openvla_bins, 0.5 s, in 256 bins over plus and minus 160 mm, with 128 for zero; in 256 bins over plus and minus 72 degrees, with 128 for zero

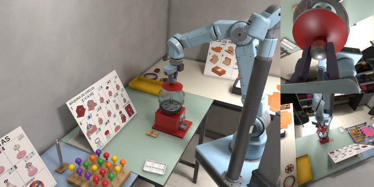R 181 -78 1363, -1 86 51, 71 -35 61, 29. Base. Camera 918, 0 -86 -50

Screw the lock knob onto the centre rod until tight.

128 128 128 128 128 128 154 128 128 128
